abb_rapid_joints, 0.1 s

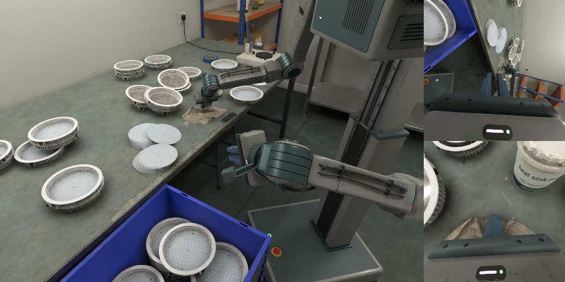R joints -5 21 88 -14 -78 -95, 434 -519 767, 10 -57 -82, -98 -18 0, 0. L joints -3 22 115 75 -80 -151, 463 171 1003, 24 -83 -51, 10 -50 86, 12. Torso joints 880. Camera 607 657 1412, -15 -79 -59, -98 19 -1
T_ROB_R: MoveAbsJ [-5.1,21.3,88.4,-14.0,-78.4,-95.0], vmax, fine, tool0;
T_ROB_R: g_MoveTo 0.0;
T_ROB_L: MoveAbsJ [-2.7,22.2,115.4,75.4,-80.2,-150.9], vmax, fine, tool0;
T_ROB_L: g_MoveTo 12.4;
Set_torso [880.5];

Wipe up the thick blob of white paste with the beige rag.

T_ROB_R: MoveAbsJ [-4.7,19.8,88.4,-15.4,-78.8,-95.3], vmax, fine, tool0;
T_ROB_L: MoveAbsJ [-2.6,22.1,115.3,75.4,-80.2,-150.9], vmax, fine, tool0;
